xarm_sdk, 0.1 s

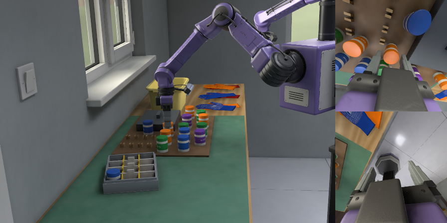R 513 -152 241, 0 0 -100, 0 -100 0, 94. L 490 438 72, 0 0 -100, 81 -59 0, 54. Base. Camera -914 1364 604, 80 -53 -28, -56 -83 -5
right.set_servo_cartesian([512.7, -151.6, 240.9, -180.0, 0.0, 0.0])
right.set_gripper_position(850)
left.set_servo_cartesian([490.1, 437.5, 72.3, 179.8, -0.1, 53.8])
left.set_gripper_position(490)
base.move(0.0, 0.0, 0.0)

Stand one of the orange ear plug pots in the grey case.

right.set_servo_cartesian([512.7, -151.5, 240.9, -180.0, 0.0, 0.0])
left.set_servo_cartesian([490.0, 437.6, 72.2, 179.8, -0.1, 53.8])
left.set_gripper_position(289)
base.move(-0.1, 0.0, 0.0)
